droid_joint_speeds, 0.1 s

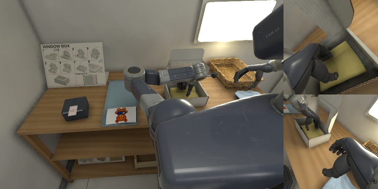R joints 65 63 -42 96 92 -100 -7, 441 -275 941, -13 32 -94, 81 57 8, 60, tips 15 9 125, 21 84 125, 5 84 126, -13 85 122, -28 87 109. L joints 15 91 -91 93 54 -82 82, 521 -7 841, 0 0 -100, -100 0 0, 50, tips 15 -15 124, 21 -79 125, 4 -79 125, -12 -80 121, -28 -82 109. Torso joints 434. Base. Camera -138 299 1400, 76 -3 -65, -6 -100 -2

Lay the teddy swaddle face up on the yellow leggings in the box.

[0.00, -0.01, 0.00, 0.00, -0.01, 0.00, -0.01, 0.37, 0.000, 0.000, 0.000, 0.000, 0.000, 0.000, 0.000, 0.000, 0.000, 0.000, 0.000, 0.000, 0.000, 0.000, 0.000, -0.03, -0.04, -0.15, -0.20, -0.04, 0.21, -0.04, 0.48, 0.000, 0.000, 0.000, 0.000, 0.000, 0.000, 0.000, 0.000, 0.000, 0.000, 0.000, 0.000, 0.000, 0.000, 0.000, 0.003, 0.000, 0.000, 0.00]
